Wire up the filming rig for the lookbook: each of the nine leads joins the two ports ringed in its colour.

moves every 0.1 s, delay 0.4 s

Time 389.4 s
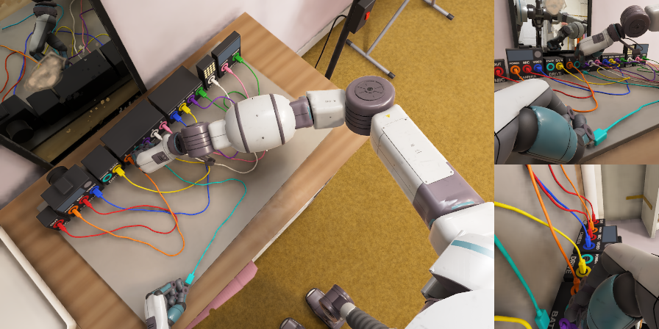C572 R420756343447565554427496432000t515550649i529563655m509555587e576698352 L452769242534579551558526422000t547422626i530447581m508450580e530768125

R524489481498500498500t501490501i497511499 L462499520e463504523
R527499480493501494500t501493500i497509499 L466502519e469504523
R524505485488502490500i497505499 L475504515e478502517
R519508489486502488500t501498500 L485508508
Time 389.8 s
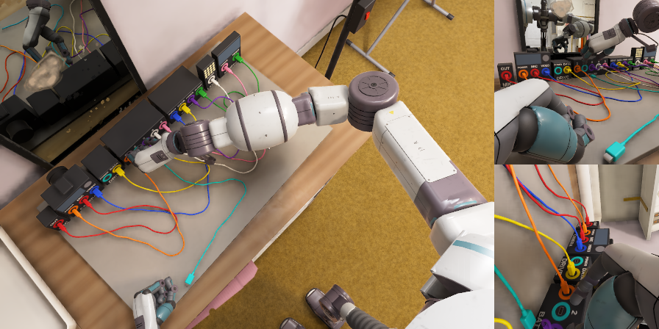C572 R423748341447565554427497432021t519528652i526585656m508555592e579695354 L441767245533579552559526424000t547422626i530447581m508450580e520768129

R515509493487502488500 L493511503
R510507496490501490500 L499510500
R507506497493501493500t501501501i499499500
R503503498496501496500
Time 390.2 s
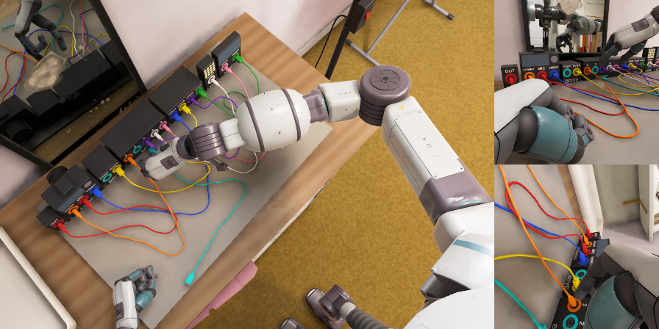C572 R434749333457578545425496434032t520522652i523594655m508555592e584691356 L430768251533579552559525423000t547422626i530447581m508450580e509769136

R501502500 L500500500
hold
hold
hold
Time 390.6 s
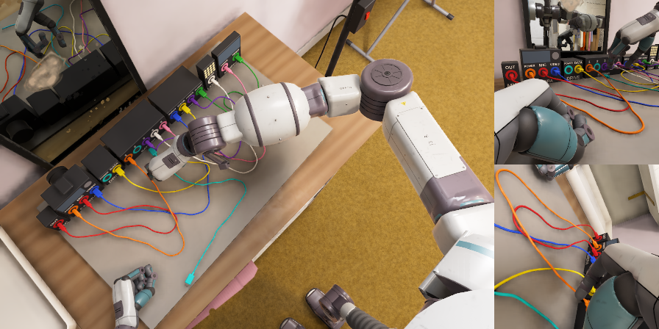C572 R437752331466587537423497436031t521522653i522593655m508555592e583688357 L430771251533579552559526424000t547422626i530447581m508450580e510770136

hold
hold
R502501500
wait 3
R499507501t500502500i500496500
R498513502t500505500i500493500
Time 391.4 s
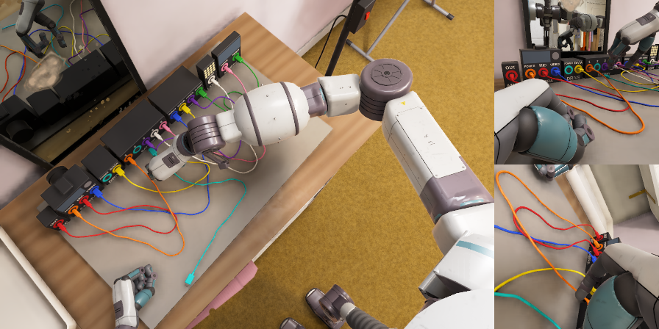C572 R438752331467587537423498436031t521522653i522593655m508555592e583688357 L429771251532579552559526424000t547422626i530447581m508450580e510770136

R498517503t500509500i501490500
R498517504t500511500i501489500e498504498
R498518504t500511500i501493500
R498517503t500505500
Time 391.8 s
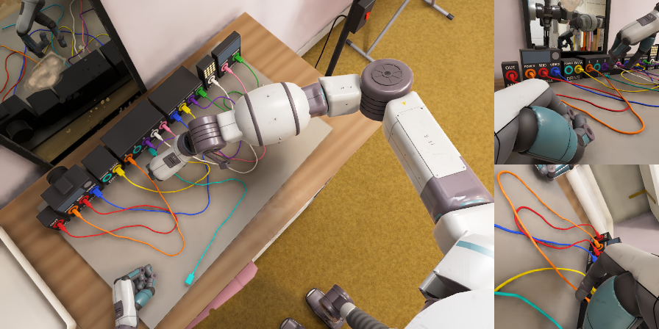C572 R438754332467587537423498436029t521523653i522592655m508555592e582689356 L429771251532579552559526424000t547422626i530447581m508450580e510770136

R498516501t501507498i502489497m500500499
R498511502t500499500i500497500m500500501
R499506501t500502500
Rt501509498i501492498m500500499
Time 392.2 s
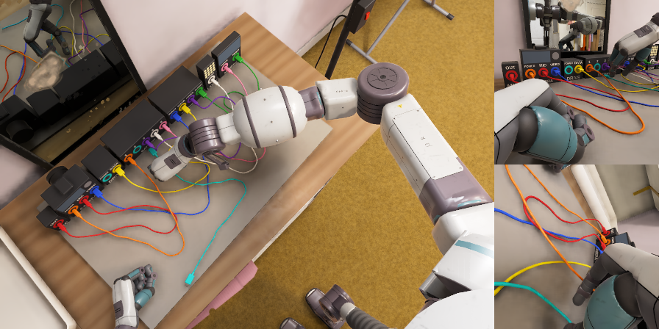C572 R437761334467587537423498436012t521535653i523581655m508555592e581692355 L429771251532579552559526424000t547422626i530447581m508450580e510769136

Rt503523493i504479492m501499496
Rt503524492i504477491
Rt499492502i499509502m500500502
Rt498487504i498514504
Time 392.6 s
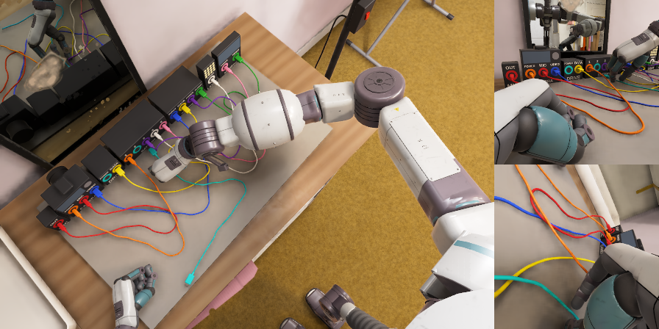C572 R436765334466587537423497436006t521538653i524574654m508555593e581693355 L430770251532579552559526424000t547422626i530447581m508450580e510769136

Rt498485504i498516504
Rt499489503i498515504
Ri498512502
Ri498510502
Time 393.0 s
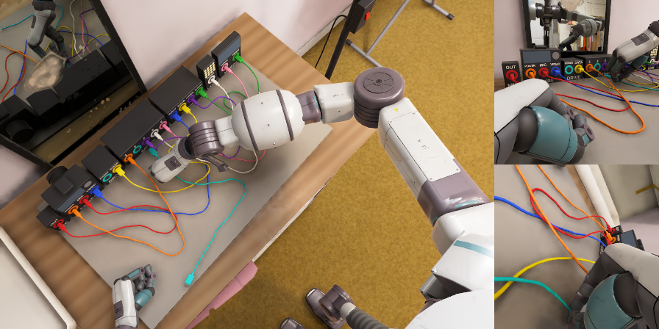C572 R436765334466587537423497436000t522547651i525567652m509554591e581693355 L429771251532579552559526424000t547422626i530447581m508450580e510769136

hold
Rt501499500
hold
Rt502500500i500503500
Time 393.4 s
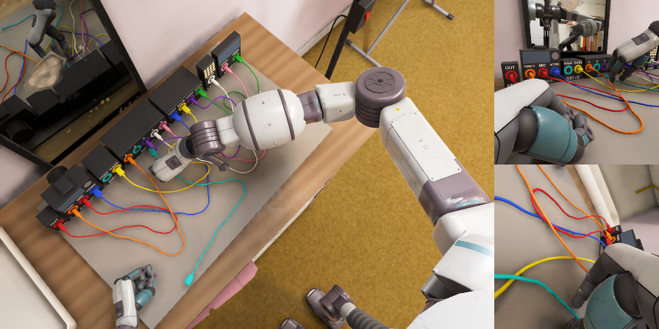C572 R436765334466587537423497436011t520536654i523580655m508555593e581693355 L430771251532579552559526424000t547422626i530447581m508450580e510769136

Rt502504500i501496500
Rt501508499i501491499
hold
Rt501508499i501490499
Ri501490499
R502504502t500503500i501490499
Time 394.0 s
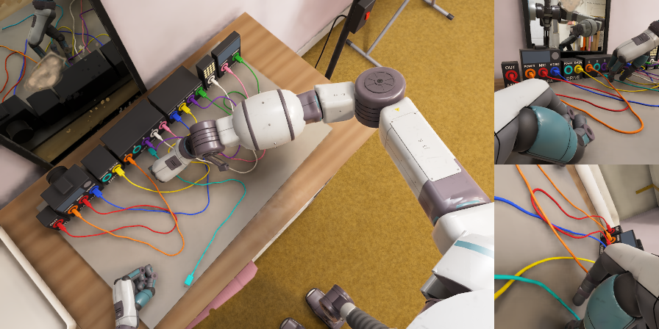C572 R436765334466587537423497436012t520536654i523581656m508555593e581693355 L430771251532579552559526424000t547422626i530447581m508450580e510769136

Rt500503500i502488498
R502504502500500499500t500503500i502488498
Rt500504500
Rt500504500i501491498
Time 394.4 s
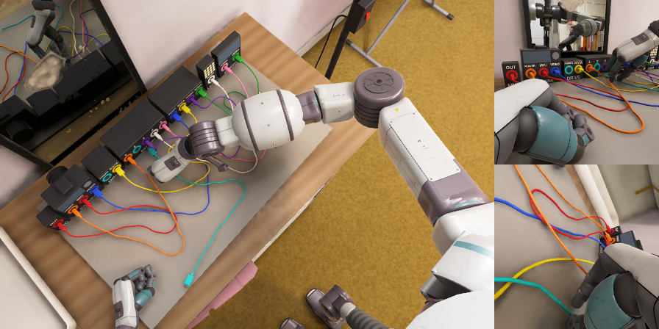C572 R435764333466587536423497436001t521545653i523577657m508555593e581693354 L429771251532579552559526424000t547422626i530447581m508450580e510769136

Rt500504500i502490498
Rt500504500
Rt500504500
Rt500504500i501494499
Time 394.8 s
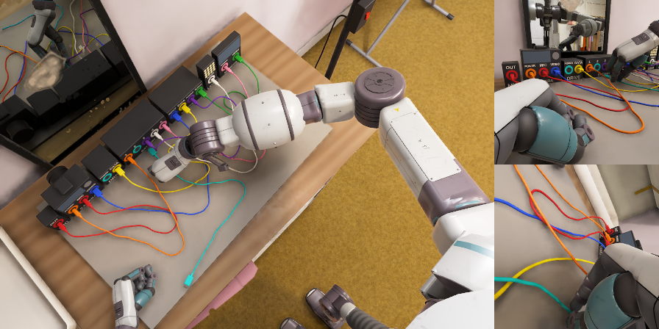C572 R436764334465587536424496436000t521548653i524571656m508555593e581693355 L429771251532579552559526424000t547422626i530447581m508450580e510769136

R502504500t500506498i502489497m500500498
R505502496t501512496i503483495m500499496
R510500491t501516494i503479493
R515500484t501516494i503481493m500500496
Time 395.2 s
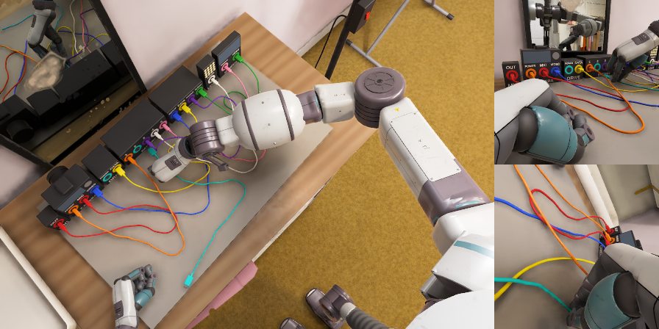C572 R436765334466587536423496436000t522551654i524570656m508555593e581693355 L429771251532579552559526424000t547422626i530447581m508450580e510769136

R518500478m500500496
R519500475t501514495i503484495m500500496
R518500476t501512496i503485495m500500496
R514500481t500511497i502487496m501500496e509503501
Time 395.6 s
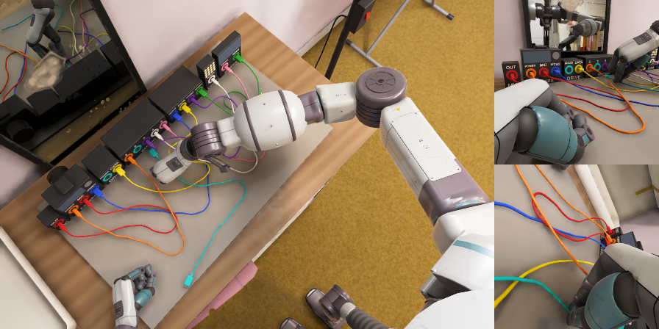C572 R438765331466587536423497436000t522551654i525566655m508554590e584694355 L429771251532579552559526424000t547422626i530447581m508450580e510770136

R510501487t500509497i501488496m501500496
R505501494i501489496m500500496
Rt500508497i501490497m500501497
Rt500510497
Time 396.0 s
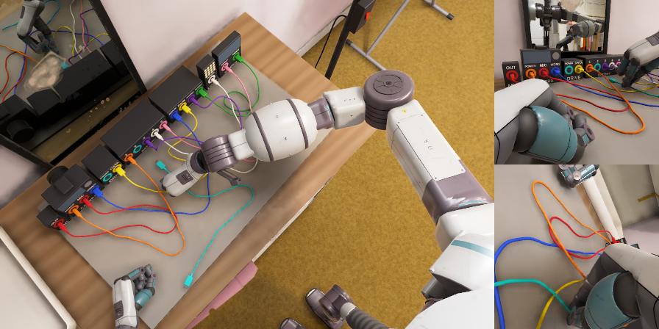C572 R446764321466587536423497436000t522551654i525567656m508554584e589697355 L429771251532579552559526424000t547422626i530447581m508450580e510770136

hold
Ri502490497
hold
hold
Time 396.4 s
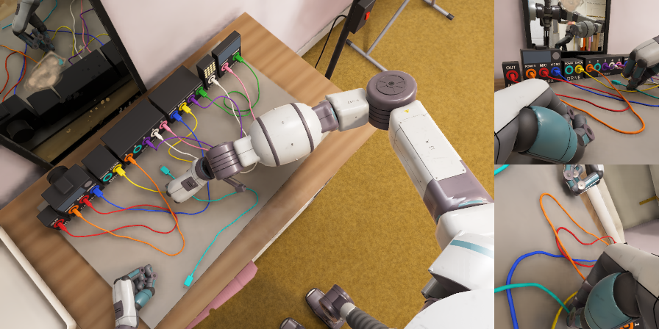C572 R448764319466587536423497436000t522550654i525565655m509555580e590697355 L429771251532579552559526424000t547422626i530447581m508450580e510770136

hold
hold
hold
hold
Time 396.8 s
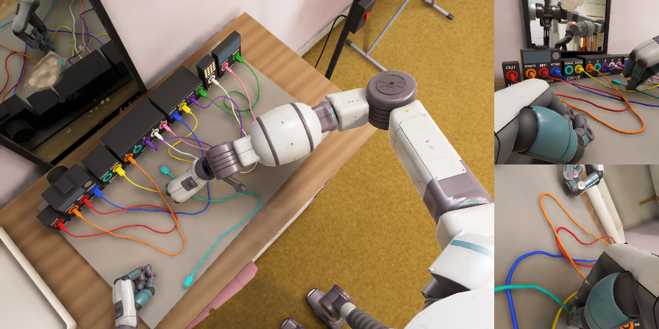C572 R448764319466587536423497436000t522551654i525566655m509555580e590697355 L429771251532579552559526424000t547422626i530447581m508450580e510770136

hold
hold
hold
Rt500510497
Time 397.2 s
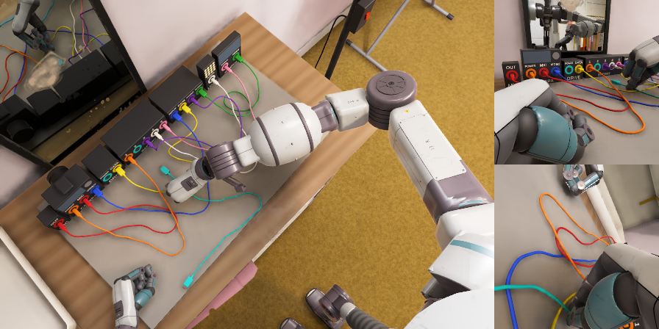C572 R448764319466587536423497436000t522551654i525566655m509555580e590697355 L429771251532579552559526424000t547422626i530447581m508450580e510770136

Ri501489496m500501499
hold
Rt500505498i501493498m500500502
Rt500492500i500505500m500499507
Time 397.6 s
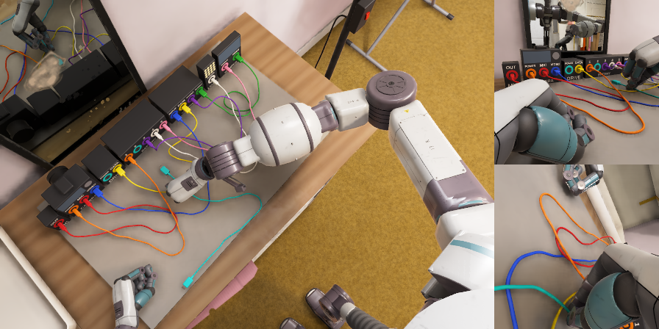C572 R448764319466587536423497436000t522551654i525566655m509555580e590697355 L429771251532579552559526424000t547422626i530447581m508450580e510770136

Rt499481500i498515500m500499512
Rt500480500i498518500m499499511
Ri497523499
Rt500494500i498516497
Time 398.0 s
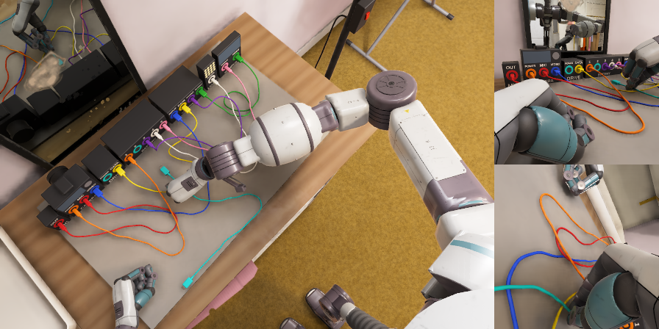C572 R448764319466587536423497436000t522551654i525567656m509556580e590697355 L429771251532579552559526424000t547422626i530447581m508450580e510770136

Ri499506498m500500501
Ri500498500
R500500500i501495501
hold
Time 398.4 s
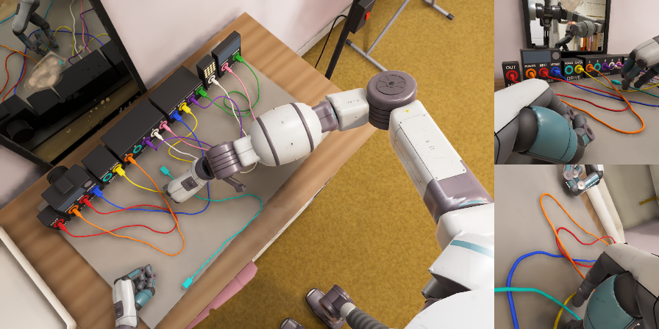C572 R448765319466587536423497436018t521532653i522586655m508554592e590697355 L429771251532579552559526424000t547422626i530447581m508450580e510770136

R499496500501500501500t501499499i500497500
R499491501
R498487501502499502500t501500500
R496487502504498504500
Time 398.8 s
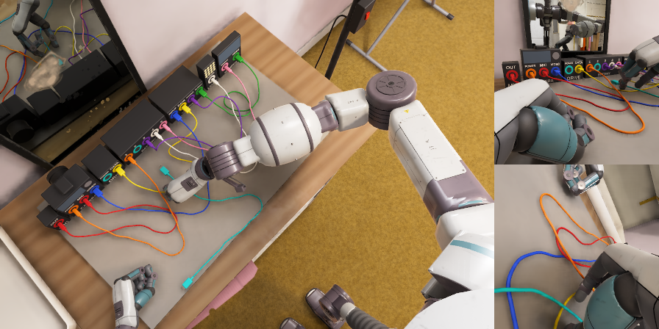C572 R448764319466587536423497436019t521531654i523587655m508554593e590697355 L429771251532579552559526424000t547422626i530447581m508450580e510770136

R493492506507496507500t500501500
R490496509509493509500
R490499511510492510500
R490499510509493510500
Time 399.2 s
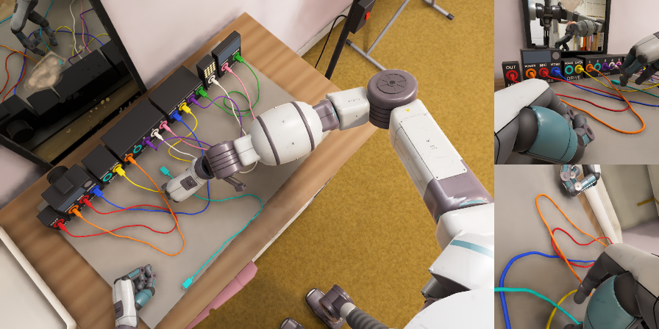C572 R447760319464585538424497435018t522531653i523585655m508554593e590696355 L429771251532579552559526424000t547422626i530447581m508450580e510770136

R492500507507495508500
R495499505505497505500
R497500503503498503500
hold
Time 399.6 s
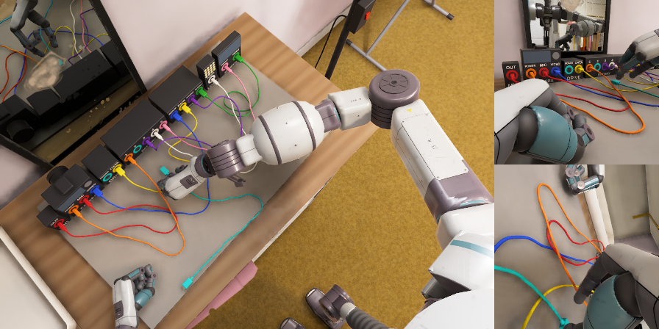C572 R442758323449574545431497428017t522532653i523585655m508554593e592698355 L429771251532579552559526424000t547422626i530447581m508450580e510770136

hold
hold
R498503503t499501500i500498500
R495506505501501501500t500502500i501497500
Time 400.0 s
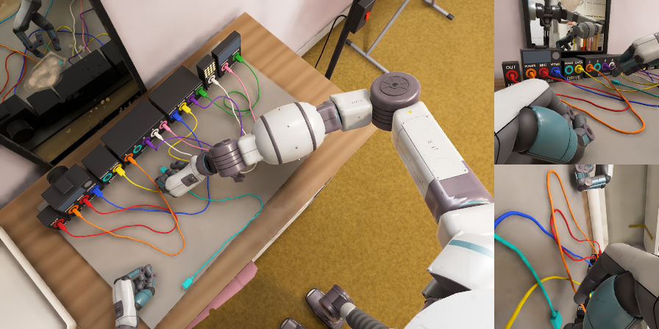C572 R440758325442567547435497424017t522532653i523585655m508554593e593699355 L429771251532579552559526424000t547422626i530447581m508450580e510770136

R494509505502501502500t500500501i500499500
R495511504t500502500i500498500
R496512503501501501500t500500501i499500500
R498511501t500501500
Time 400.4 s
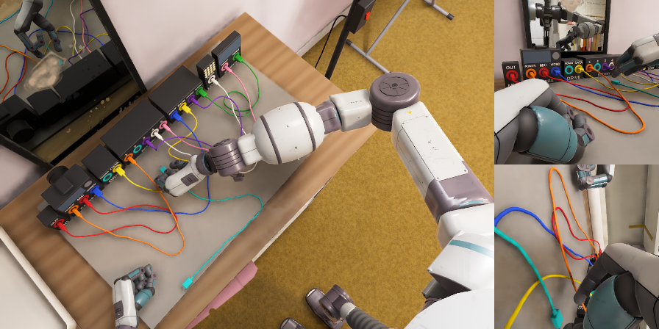C572 R439759326442567547434497425016t521532653i523584655m508554593e592700354 L429771251532579552559526424000t547422626i530447581m508450580e510770136

R500511499t500499500
R500509500
hold
R500502501
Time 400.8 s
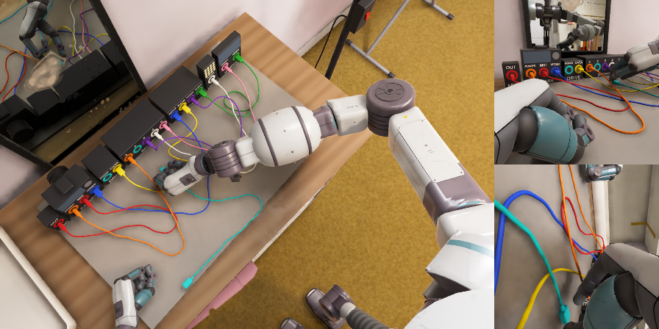C572 R437764328442565549434497425015t521533654i523583655m508554593e591704352 L429771251532579552559526424000t547422626i530447581m508450580e510770136

R500502501t501500500
hold
hold
Rt502500500
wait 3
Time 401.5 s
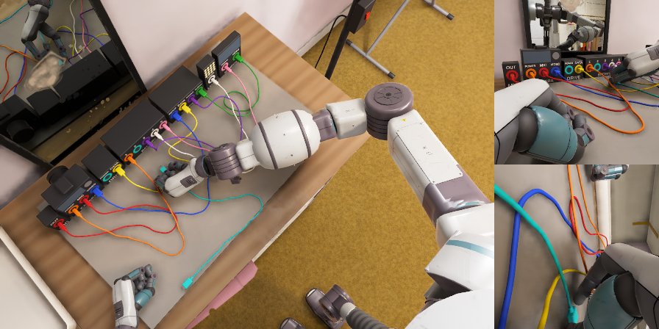C572 R437766328442565549434497425015t520533653i523583655m508554593e592706352 L430771251532579552559526424000t547422626i530447581m508450580e510770136

hold
Rt502501500i500498500
Rt501504500i500495500
R500501500i501495500
Rt501505500i501494500
Rt501504500i501493500
Rt501504500i501493500
Rt500504500i501492499
Rt500504500i501491499
Rt500504500i501491499
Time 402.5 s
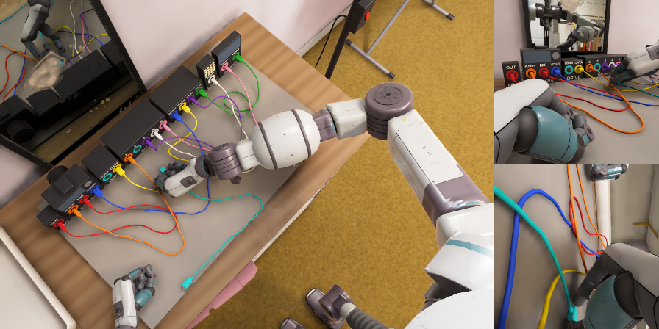C572 R437765327442565549434497425010t521537653i523580655m508554593e591706352 L429771251532579552559526424000t547422626i530447581m508450580e510770136

Rt500503499i501493498
Rt501512496i502485495m500500497
Rt502521493i504477491m500499496
Rt503522492i505475490
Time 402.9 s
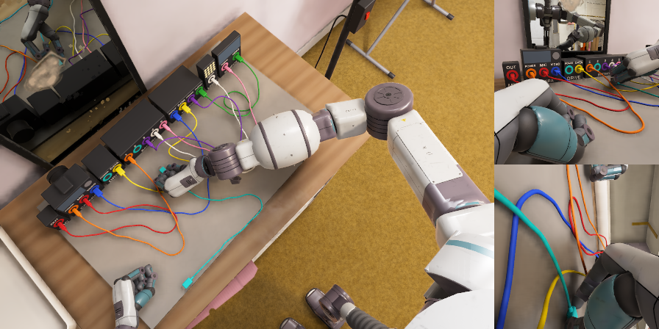C572 R437765327441564549434497425004t521540653i523576656m508554593e592706352 L429771251532579552559526424000t547422626i530447581m508450580e510770136

Rt503522492i505474490m500500496
Rm500500496
Rt503521493m500500496
Rt504521493m500500496
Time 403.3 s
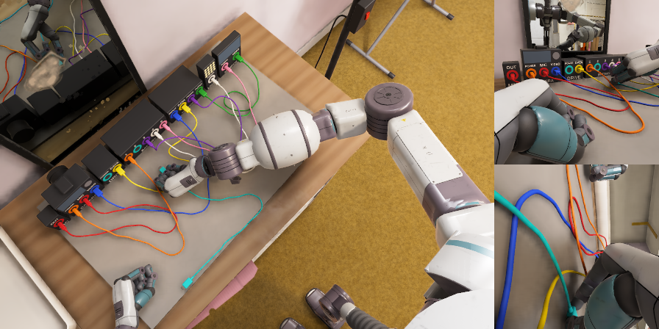C572 R437765327441564549434497425001t521542653i524574656m508554590e592706352 L429771251532579552559526424000t547422626i530447581m508450580e510770136

hold
Rt505521493m501500496
hold
R502504500t506521493m500501497
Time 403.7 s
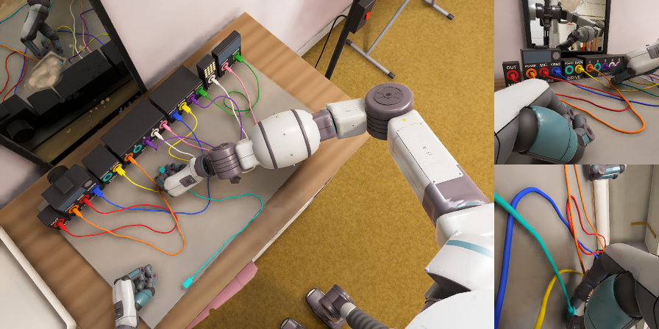C572 R437765328441564549434496425000t520543652i527574656m508554585e592706352 L430771251532579552559526424000t547422626i530447581m508450580e510770136

R502499500
R501493500
R500485501m500501499
R499480501t505516496i499481493m500501498
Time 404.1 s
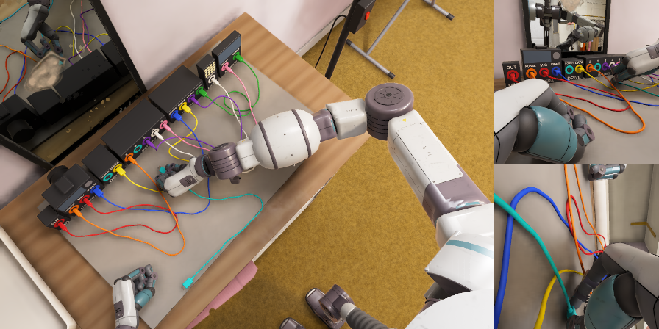C572 R437765328441564549434496425001t520543652i527574656m509554581e592706352 L430771251532579552559526424000t547422626i530447581m508450580e510770136

R499480500t505509498i498487496
R498480499i499488496
R494479500e493484505
R490481501t501512497
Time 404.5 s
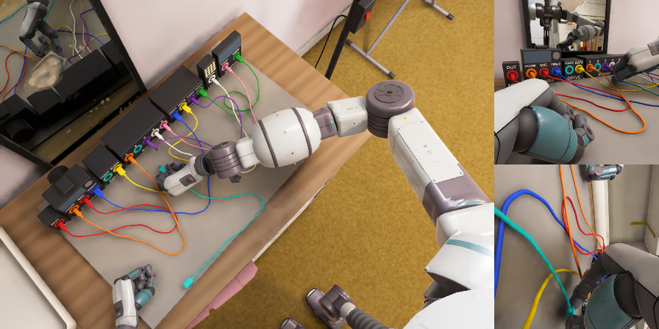C572 R437760328442564549433497425001t521542652i528573656m509555579e592702353 L429771251532579552559526424000t547422626i530447581m508450580e510770136

R483490507
R478503513
R480511515500501500500
R484513513
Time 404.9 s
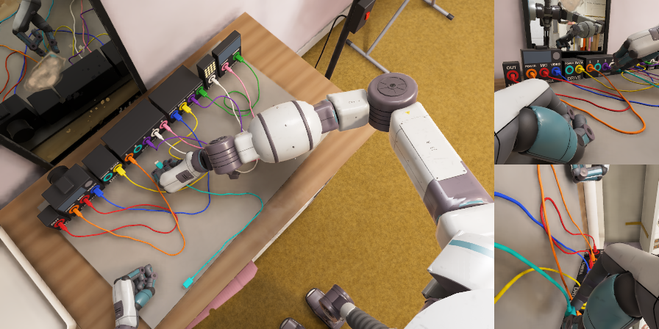C572 R435752328442565549434497425004t525540654i524573655m509556578e589696355 L430771251532579552559526424000t547422626i530447581m508450580e510770136

R490513510500500500500t500514496i502487496m500500501
R494510506t499512496i501489496
R498506503t500512496
hold
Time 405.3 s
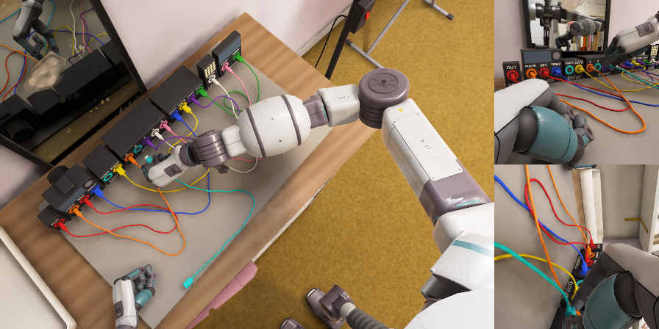C572 R427753333442565550433497426004t525540654i524573655m509556578e582695354 L429771251532579552559526424000t547422626i530447581m508450580e510770136

R500500500
hold
R499500500
R497500502502500499500
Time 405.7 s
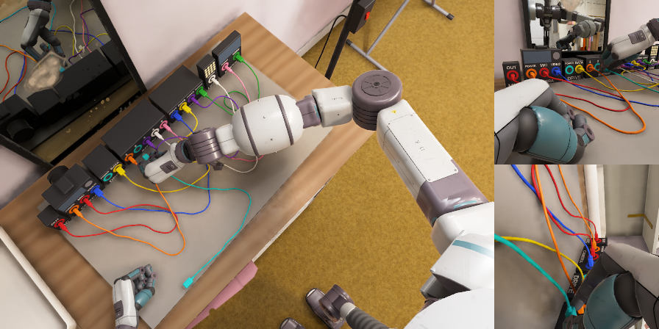C572 R425757335442565549433497426003t524541653i524573655m509556579e580695354 L429771251532579552559526424000t547422626i530447581m508450580e510770136

R494499505505499497500
R493499506506498496500
R493499505505498496500t500513496i502487496
R495500505t500511497i502489497
R496499505501500499500
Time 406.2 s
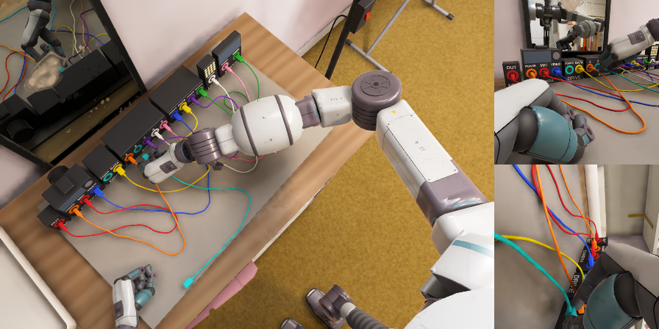C572 R424757336443564551433499425003t524541653i524573655m509556579e578694354 L430771251532579552559526424000t547422626i530447581m508450580e510770136

R496500505t500511497i502488497
R496500504
R497501502
Rt500514496i502486495
